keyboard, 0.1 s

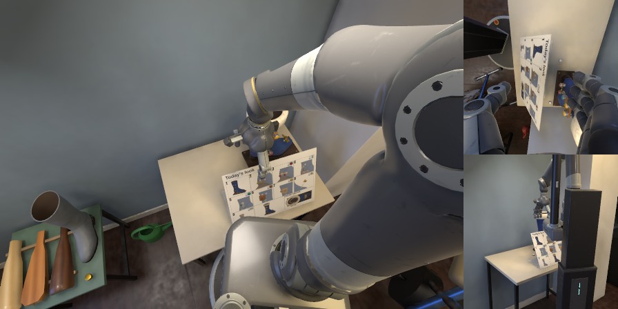R 74 614 365, 0 100 0, -36 0 93, 119, tips 0 -72 176, 30 70 178, 0 70 178, -30 70 178. Base. Head 5 59. Camera 1005, 0 86 52, 100 0 0

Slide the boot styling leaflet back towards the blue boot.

> a20 r4 s6 z2
